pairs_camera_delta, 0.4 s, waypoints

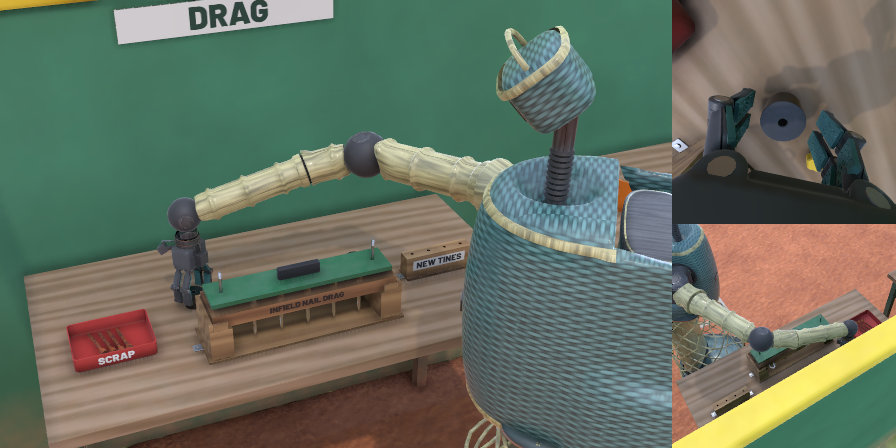R -378 177 2290, 2 87 50, 45 -45 77, 80. Camera 2116, 0 -86 -51

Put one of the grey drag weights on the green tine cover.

position x=-1 y=+16 z=+9 rotation rx=+0.0 ry=-0.1 rz=+0.2
